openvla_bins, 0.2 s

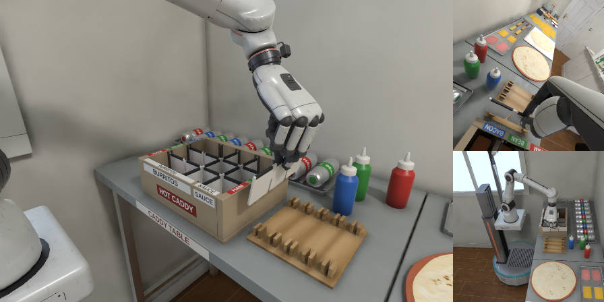R 123 19 554, -11 88 47, 66 42 -63, 0, tips 21 54 176, 23 75 179, 9 62 94, -14 57 84, -30 58 76. Base. Camera 1263, -1 -93 -36

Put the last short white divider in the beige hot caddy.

112 103 132 126 131 125 0 128 128 128 128 128 128 128 128 128 128 129 127 128 128 128 128 128 128
